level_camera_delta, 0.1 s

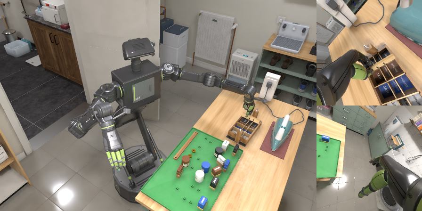R -177 906 731, 0 100 0, 43 0 -90, 96, tips 15 -12 123, 21 106 124, 4 106 125, -13 107 122, -28 104 102. L 624 1169 1298, -18 95 -24, -60 -30 -74, 0, tips 15 -42 124, 24 -55 125, 6 -56 125, -10 -42 56, -22 -42 51. Base. Camera 1256, 0 64 77, 100 0 0

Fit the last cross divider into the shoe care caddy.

R500500500500500500500t500500500 L501506500500500499500t502487495i498507497m500506497r500500500l501501500 B500500500
